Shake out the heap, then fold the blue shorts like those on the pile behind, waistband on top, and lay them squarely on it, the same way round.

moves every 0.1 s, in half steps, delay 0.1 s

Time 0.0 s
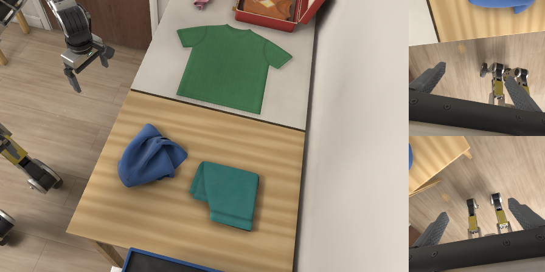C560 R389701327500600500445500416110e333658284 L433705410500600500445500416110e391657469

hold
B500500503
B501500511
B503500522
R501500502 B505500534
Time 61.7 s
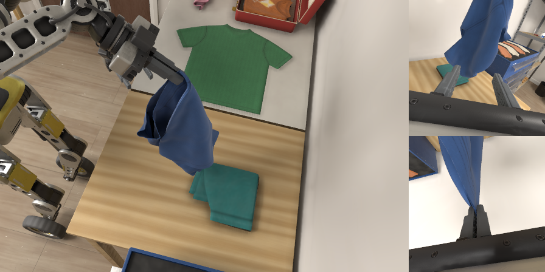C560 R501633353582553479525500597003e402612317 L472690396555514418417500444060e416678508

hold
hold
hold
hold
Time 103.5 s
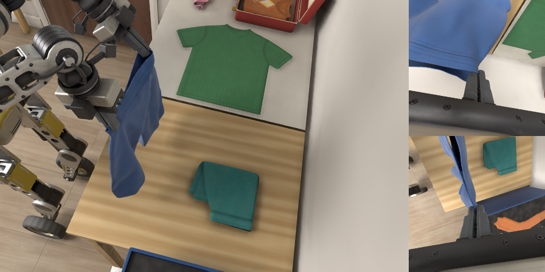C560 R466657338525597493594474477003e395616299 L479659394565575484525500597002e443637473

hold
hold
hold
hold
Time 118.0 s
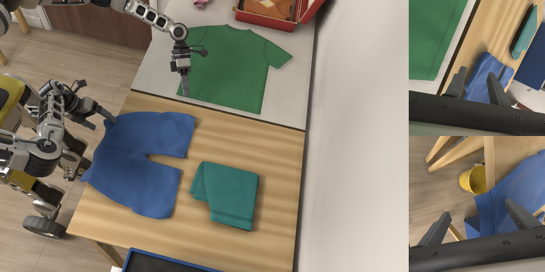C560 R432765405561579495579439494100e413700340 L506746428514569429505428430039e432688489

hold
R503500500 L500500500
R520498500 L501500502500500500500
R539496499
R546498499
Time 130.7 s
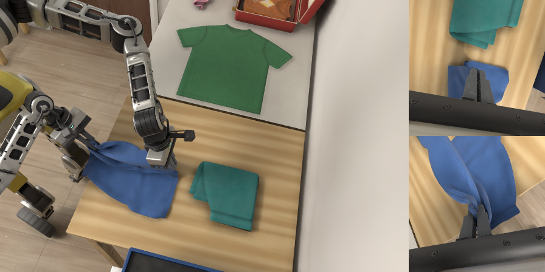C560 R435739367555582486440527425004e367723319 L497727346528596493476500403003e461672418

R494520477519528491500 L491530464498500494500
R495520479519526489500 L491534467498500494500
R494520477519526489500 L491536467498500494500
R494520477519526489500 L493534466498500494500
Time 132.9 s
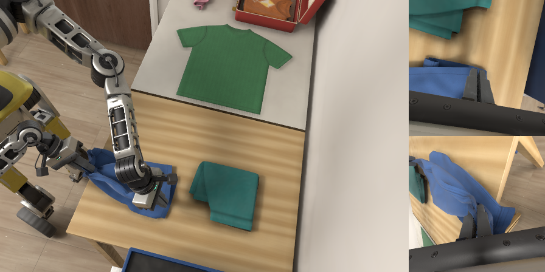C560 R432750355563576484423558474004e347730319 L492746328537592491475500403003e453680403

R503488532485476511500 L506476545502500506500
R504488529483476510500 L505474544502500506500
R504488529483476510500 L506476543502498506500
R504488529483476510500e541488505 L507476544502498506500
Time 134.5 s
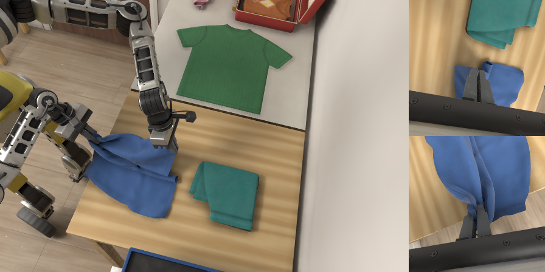C560 R436744379554583489464511407004e374720324 L498731366526596485478491403003e464673444

R502498523483472507500 L509492543494498502500
R504496522485472506500 L509492543494498502500
R504498522484472505500 L511494542492498503500
R505504524484470505500 L509504543489498505500
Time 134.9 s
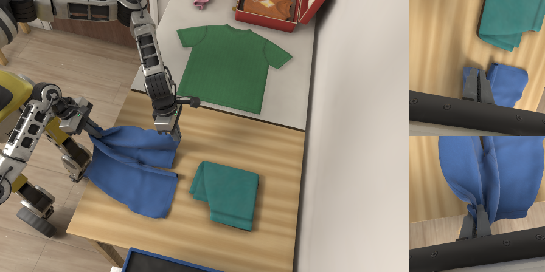C560 R436743383552585490485498401004e380717326 L500729375524595481479486403003e462673455

R504508522482468503500 L509514543485498506500
R504510522481466501500 L509518543481498509500
R504510522481468501500e521480502 L509520543481496509500
R504510522484468502500e522480504 L511520542480496507500
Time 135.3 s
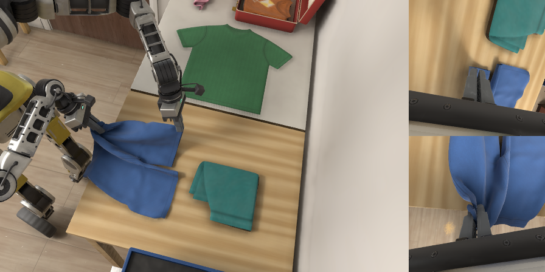C560 R437745388553584491509484402004e384713327 L502732385520593470482474405003e458674466

R504510522484468502500 L508520541480498507500
R504510522482468503500 L509518543481496509500
R504510522481466501500 L509516543481496509500
R504510522481466501500 L509516543480498507500
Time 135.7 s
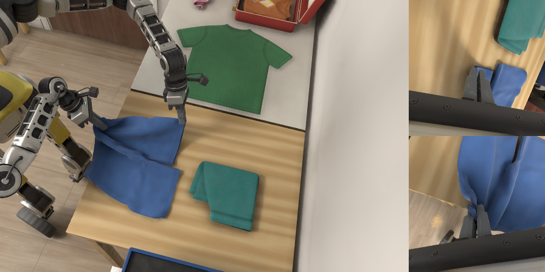C560 R438747393554584493532472410004e388710329 L504736394515589458486459410003e453676476

R502510520482470503500 L509516540482498506500
R502504513490482503500 L506510525489498505500
hold
L500500500
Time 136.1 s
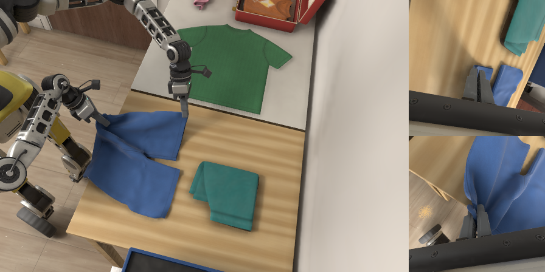C560 R439749397554584494548464420004e390708330 L505739401512585448489449414003e450676480

R500500500
hold
hold
hold
R499500491508512497500 L495492484508500497500e509488491
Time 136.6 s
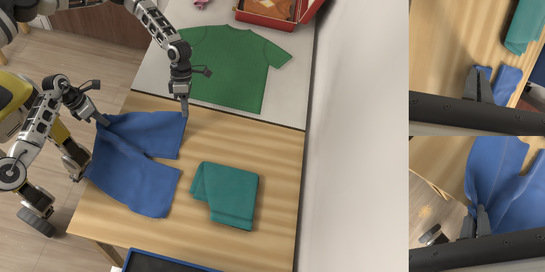C560 R439749397554584494548464420004e390708330 L505739401512585449489450414003e450676480

R497502482514524495500 L493484466515502494500
R496502478516528495500 L491478457519502491500
R496502481516528495500 L491480460520502490500
R497502482516530495500 L492480461520502490500
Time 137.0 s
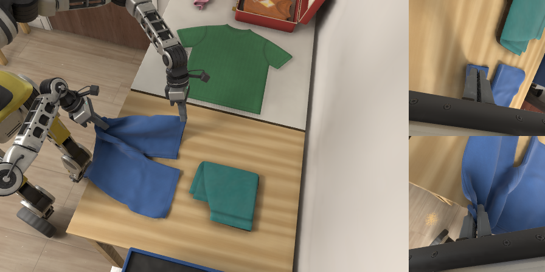C560 R438749393555583493530473409004e386712328 L504735393517590460485462409003e454674474

R499502481516530495500 L492480461520502493500
R498502480516530495500e483514490 L492480461520502493500
R496502481516530495500e483512490 L492480461519502491500
R496502481517530493500 L491486460515502494500
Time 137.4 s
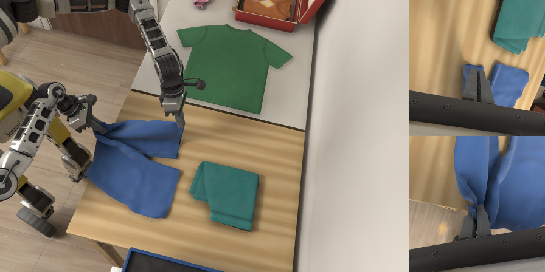C560 R438750389557582491508484402004e382715326 L502731384522594473482477404003e459673464

R496502481519528491500 L491492460515502497500
R497500482519528491500 L491496457514502499500
R497500482516528491500 L491496457514502499500
R497502482516528491500 L489496458514502499500
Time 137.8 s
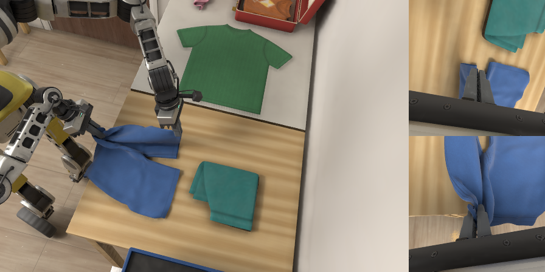C560 R437750385560579489486497401004e377719325 L500729375523596483480487403003e463673452

R499502481519528491500 L491494460514502499500
R499502481519528491500 L492494459513502498500
R497502482517528490500 L491498457513502498500
R496502481519528489500e475512493 L490504455
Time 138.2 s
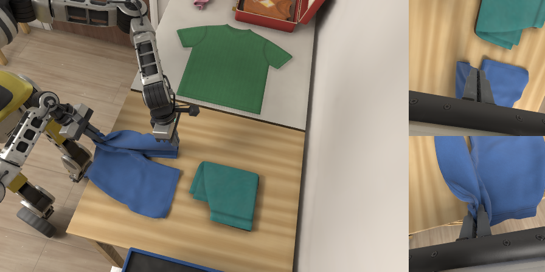C560 R436750381563577487466512407004e371723324 L498729366523597493479498402003e464672439

R496502481519526489500 L490512455503502498500
R496504481519526489500 L491518457499502496500
R498504480519526489500 L490518455499502496500
R498504480521526488500 L490516455499502496500e495502459
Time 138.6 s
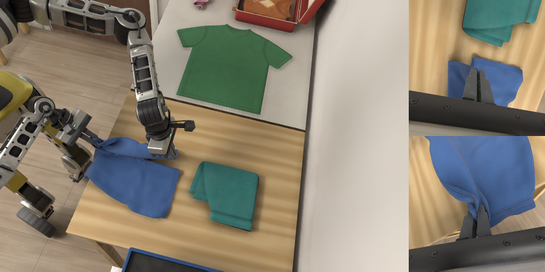C560 R436751376566573485450529418004e365725323 L496732356526596494478500403003e463673429

R495504479521526488500 L492516454499502496500
R496504481521526488500 L492516454499502496500
R498504480519526489500 L491518457499504496500
R496506481519524489500 L492520461
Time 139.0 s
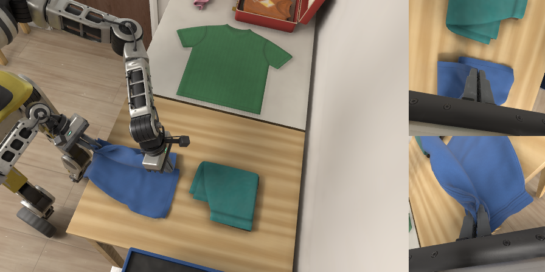C560 R435752372570570483439545435004e358728322 L494735347528596493476500403003e461675420

R497506482519520489500e474504492 L494522467498500497500
R497506485519518489500e476504490 L493524470
R497506485521518488500e474506494 L493524470499500496500
R497506485521520488500 L494524467
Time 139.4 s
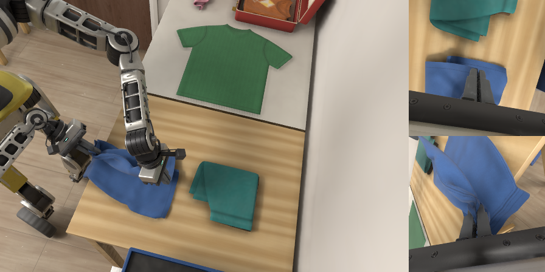C560 R434753368573566482435559452004e352730321 L492741340531595492476500403003e458677413

R497504485519520489500 L494524467499500496500
R495506484519518489500 L495524469
R495506484521518488500 L495524469498500497500
R495506484521520488500 L494524472499500496500
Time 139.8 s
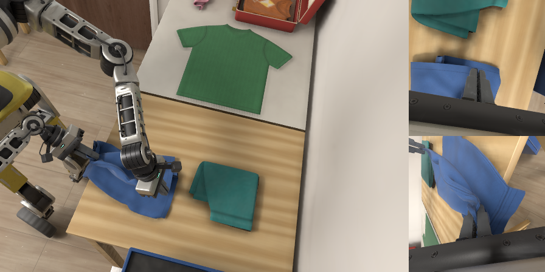C560 R433754365576562481435571471004e345731321 L491746333533594492476500403003e454680406

R497508485522520486500 L493526473499500496500
R497508485523518488500e475500496 L496528474498500494500
R495508484523518488500e476500495 L496530474
R497508482523520488500 L496530474499500496500
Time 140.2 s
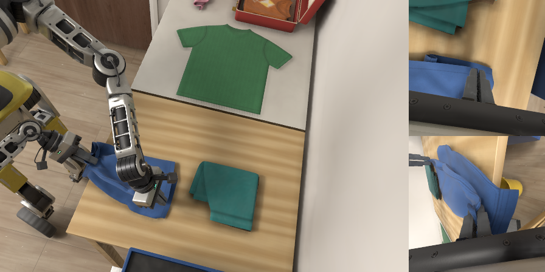C560 R433756361579558480440580493004e339731320 L490752327536593491476500403003e449683399

R497508485523518488500 L495526476498500494500
R497504490514510492500 L497514485
hold
hold
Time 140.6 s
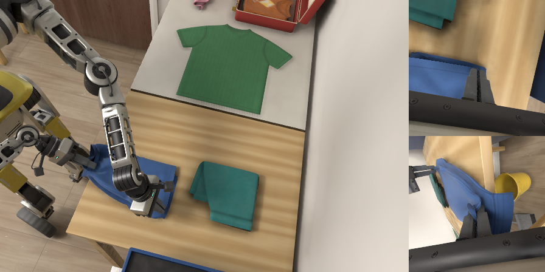C560 R432757359580556480444583507004e335732321 L489756324538592490476500403003e445685394

hold
L500500500500500500507
L502500499
L500500497
L499500498500500500497
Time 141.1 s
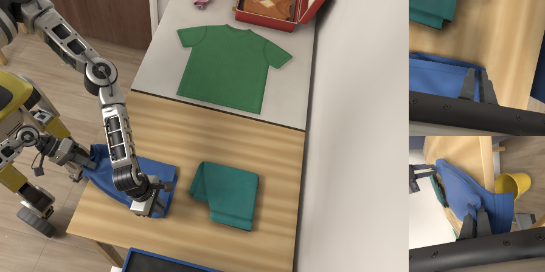C560 R432757359580556480444583506004e335732321 L489756324538592490476500403010e445685394

hold
L500502500500500500505
hold
L500500500
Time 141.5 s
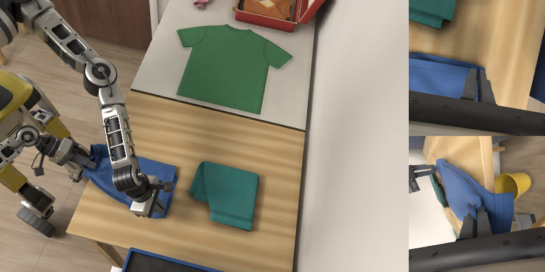C560 R432757359580556480444583506004e335732321 L489756323538592490476500403009e445685394

L500500500500500500510
hold
L499500498500500500509
hold
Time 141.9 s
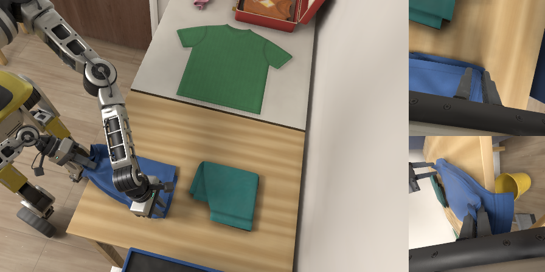C560 R432757359580556480444583506004e335732321 L489756323538592490476500403028e445685394

L500496500
L494478502
L487456502
L485446503e527470520
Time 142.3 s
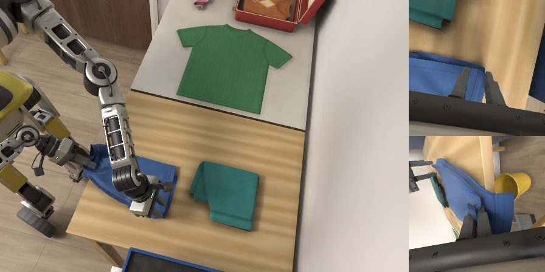C560 R432757359580556480444583506004e335732321 L488753323538592490476500403028e448683396

L486444508501502502505
L483450527501508502500
L481456549500514500500
R498500501500502500500 L480458561500516500500
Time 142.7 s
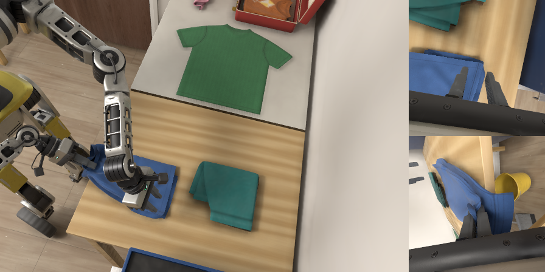C560 R432757359580556480444583506004e335732321 L484741327538592489472500404033e456678406

L477458561500518500505
R500500500 L476458559501518502500
L479458560501518502500e523472570
L479458560501516502500
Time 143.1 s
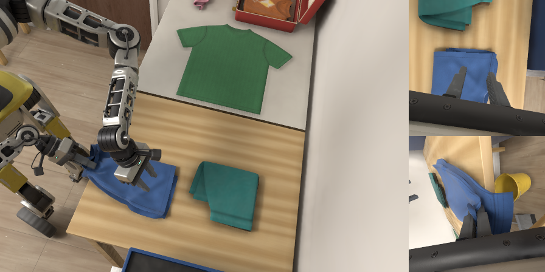C560 R432757359580556479444583507004e335732321 L479732341536592484460500409038e462673423

L479462562501518502504
L482474567500522500500
L487486574500524500500
L489494577500526500500
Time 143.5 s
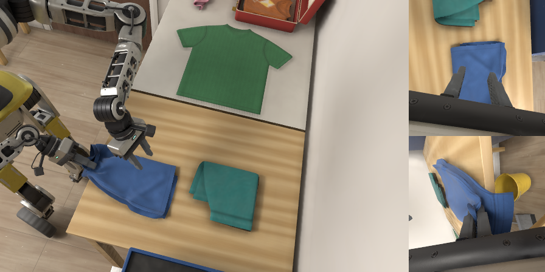C560 R432757359580556480444583507004e335732321 L475725355533592478446500416042e464669441

L489494577500528500503
L489494577499528498500
L489494577499526498500
L488494578500526500500
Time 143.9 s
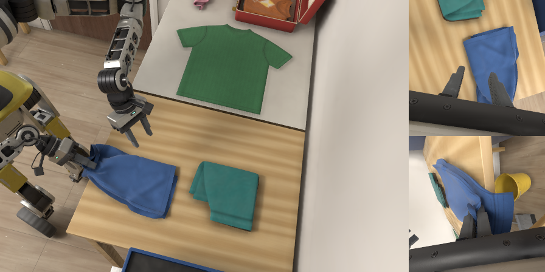C560 R432757359580556480444583507004e335731321 L473723372529591471430500428045e461668462

L486492577500526500504
L488492575500526500500
L489492577500526500500
L489492577499526498500
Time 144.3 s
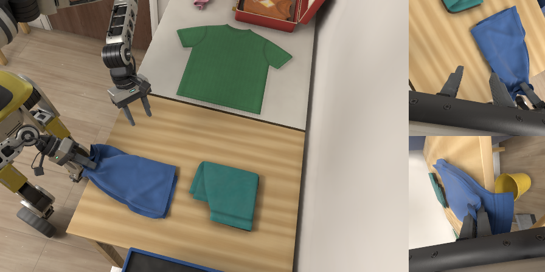C560 R432757359580556480444583507004e335731321 L470721389523591466417500444049e451665482

L488494573499526498500
L491498546500516500500
hold
hold
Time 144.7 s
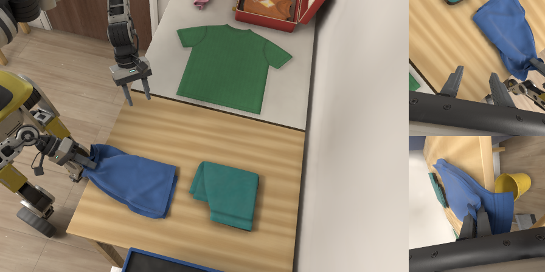C560 R432757359580556479444583507004e335732321 L468720401519590462410500456049e442663492

L502500499
hold
hold
R500500500500500500510
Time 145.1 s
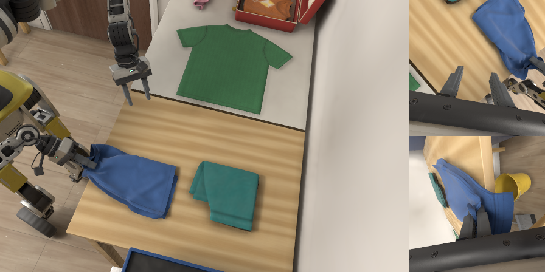C560 R432757359580556479444583507004e335732321 L468720401519591462410500456049e442663492

R500500500500500500504
R500498500500500500497
hold
R499500498500500500507
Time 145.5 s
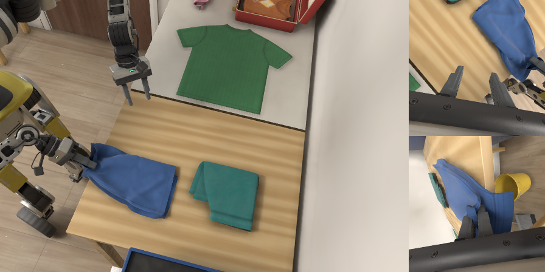C560 R432757359580556479444583507011e335732321 L468720401519591462410500456049e442663492

hold
R500500500500500500506
hold
R490500500503498500500
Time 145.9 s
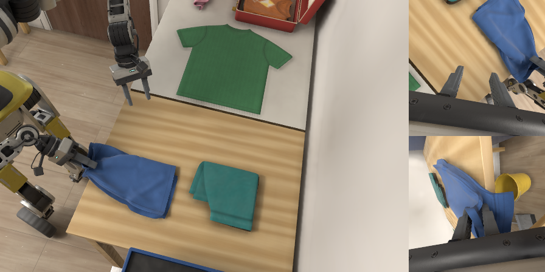C560 R432757359580556480444583507020e335731321 L468720401519591462410500456049e442663492

R474500502504492502500
R464500504505490504504e481490467
R460500507505488504500e491486457
R462498505504486502506e488480452
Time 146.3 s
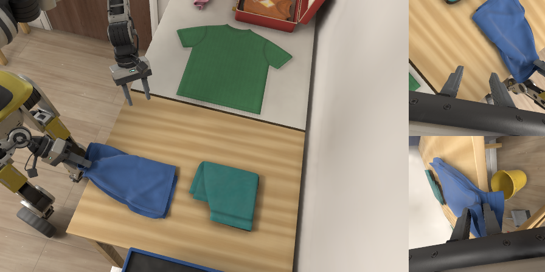C560 R425757360580558487442581506024e331729315 L468720401519591462410500456049e442663492

R464498504503480500500e479476451
R465498503502476499505e472472451
R465498503502474496500e470470452
R465496503502474496505
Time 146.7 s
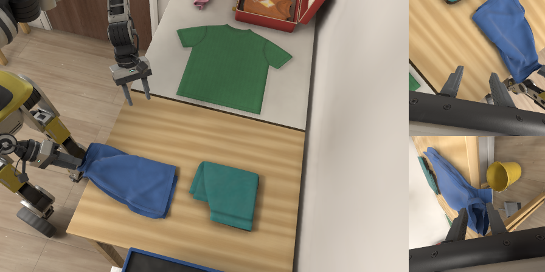C560 R417756361582557502443582497035e326724304 L468720401519591462410500456049e442663492

R464496504503474498500
R472498503503480498500
hold
R498500501
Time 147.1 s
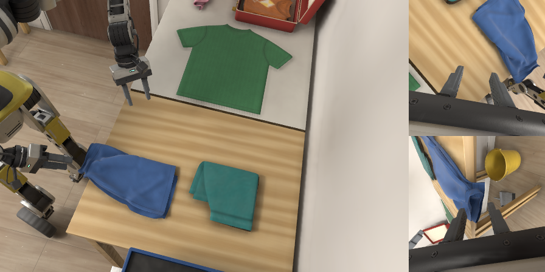C560 R411756361582556514445583491040e321718297 L468720401519591462410500456049e442663492

R500500500
hold
R500500500500500500514
R503506500506498495500
R507512500516496491515e473498507
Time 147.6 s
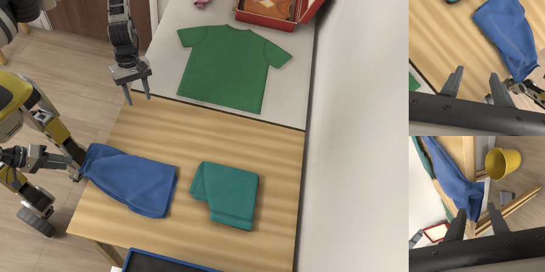C560 R411756361582555515445583491054e321718297 L468720401519591462410500456049e442663492

R509516499521496488500e460502517
R509516499522498486513e458506523
R509518499523498488500e459508532
R510516500523496488500e461512541
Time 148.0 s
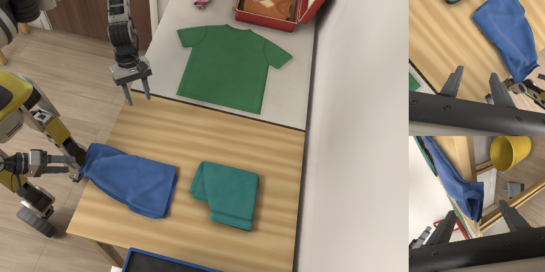C560 R413759361586545524453588504080e312719302 L468720401519591462410500456049e442663492

R517512503515496489500e476516542
R527508507504498492500e498520538
R535504511500500493500e513522535
R535502511498500494500e518524531
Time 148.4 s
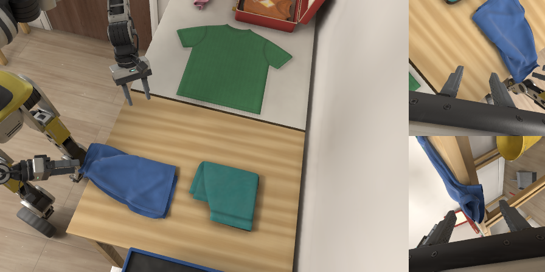C560 R418762362588536530459591510080e310723311 L468720401519591462410500456049e442663492

R537502510498500494500e520522530
R535502511498500494500e520520530
R526500508e514512522
Re507506510
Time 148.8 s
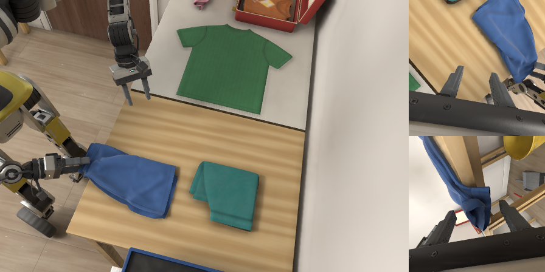C560 R426762365590533529463593509080e314727317 L468720401519591462410500456049e442663492

hold
hold
hold
hold
R503500500500500500495
